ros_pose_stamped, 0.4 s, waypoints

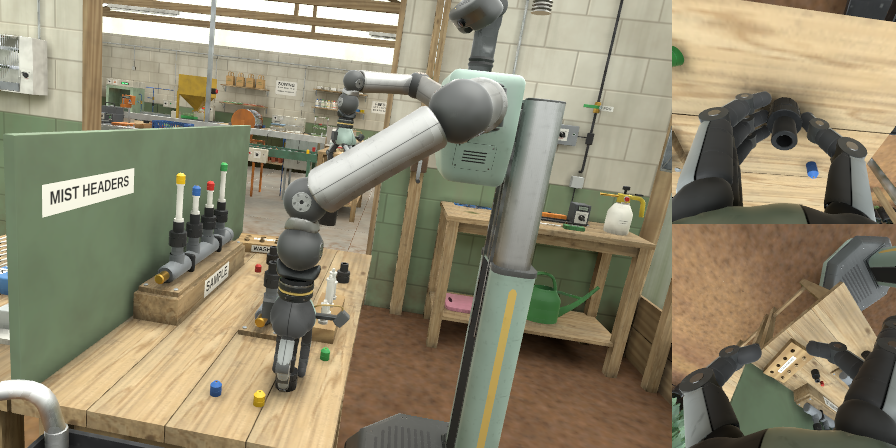R 436 -399 283, 0 0 -100, -78 62 0, 47, tips 0 -33 129, 23 103 129, 0 31 130, -23 103 129. L 373 617 25, 0 -1 -100, -3 100 -1, 34, tips 0 27 145, 23 -23 147, 0 -25 147, -23 -23 147. Base. Camera 238 1387 483, 10 -97 -22, -98 -13 12
right_pose: {position: {x: 0.4358, y: -0.3995, z: 0.2834}, orientation: {x: -0.434, y: 0.901, z: -0.001, w: 0.002}}
right_gripper: {position: 0.0470}
right_thumb: {thumb_x: 0.0000, thumb_y: -0.0335, thumb_z: 0.1289}
right_index: {index_x: 0.0230, index_y: 0.1028, index_z: 0.1290}
right_middle: {middle_x: 0.0000, middle_y: 0.0312, middle_z: 0.1305}
right_ring: {ring_x: -0.0230, ring_y: 0.1027, ring_z: 0.1289}
left_pose: {position: {x: 0.3726, y: 0.6165, z: 0.0255}, orientation: {x: -0.017, y: 1.000, z: -0.005, w: 0.001}}
left_gripper: {position: 0.0342}
left_thumb: {thumb_x: 0.0000, thumb_y: 0.0273, thumb_z: 0.1451}
left_index: {index_x: 0.0230, index_y: -0.0232, index_z: 0.1467}
left_middle: {middle_x: 0.0000, middle_y: -0.0246, middle_z: 0.1474}
left_ring: {ring_x: -0.0230, ring_y: -0.0230, ring_z: 0.1466}
base: {forward: 0.0000, left: 0.0000, turn_left: 0.000}

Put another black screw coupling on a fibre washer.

right_pose: {position: {x: 0.4357, y: -0.3995, z: 0.2834}, orientation: {x: -0.434, y: 0.901, z: 0.000, w: 0.003}}
right_gripper: {position: 0.0469}
right_thumb: {thumb_x: 0.0000, thumb_y: -0.0334, thumb_z: 0.1289}
right_index: {index_x: 0.0230, index_y: 0.1028, index_z: 0.1289}
right_middle: {middle_x: 0.0000, middle_y: 0.0313, middle_z: 0.1304}
right_ring: {ring_x: -0.0230, ring_y: 0.1028, ring_z: 0.1288}
left_pose: {position: {x: 0.3734, y: 0.6145, z: 0.0393}, orientation: {x: -0.047, y: 0.999, z: -0.005, w: 0.001}}
left_gripper: {position: 0.0149}
left_thumb: {thumb_x: 0.0000, thumb_y: -0.0094, thumb_z: 0.1272}
left_index: {index_x: 0.0230, index_y: -0.0045, index_z: 0.1397}
left_middle: {middle_x: 0.0000, middle_y: -0.0020, middle_z: 0.1389}
left_ring: {ring_x: -0.0230, ring_y: -0.0041, ring_z: 0.1396}
